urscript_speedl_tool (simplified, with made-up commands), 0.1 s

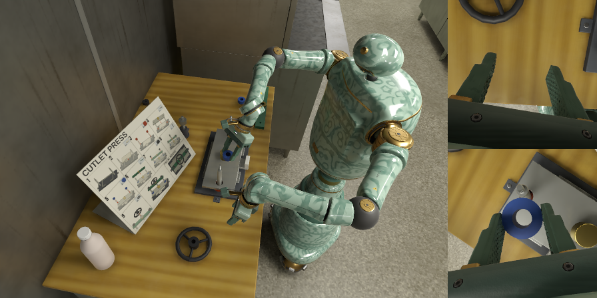R 45 889 744, -37 89 -26, -58 0 82, 42. L 60 931 505, -33 94 9, 28 1 96, 58. Base. Camera 2051, 2 76 65, 100 -3 0

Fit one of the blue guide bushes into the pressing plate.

right: speedl(in_tool([-0.007, -0.007, 0.003, -0.01, 0.01, 0.03]), a=5)
right: rq_move(181)
left: speedl(in_tool([0.000, 0.000, 0.000, 0.00, 0.00, 0.00]), a=5)
left: rq_move(120)
set_base([0.000, 0.000, 0.00])
